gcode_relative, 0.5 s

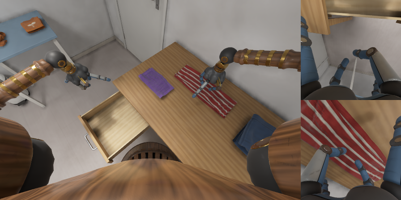R 601 -401 821, 0 1 -100, 76 65 0, 46, tips 0 -33 179, 146 0 157, 0 33 179, -146 0 158. L 602 421 870, 24 -6 -97, -97 -1 -24, 24, tips 0 22 179, 146 0 158, 0 -22 179, -146 0 157. Base. Head 0 63. Camera 99 0 1589, 45 0 -89, 0 -100 0

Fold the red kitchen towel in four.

T1 G91 G1 X4.9 Y0.2 Z-24.8 A0.0 B0.0 C0.0 S45.5
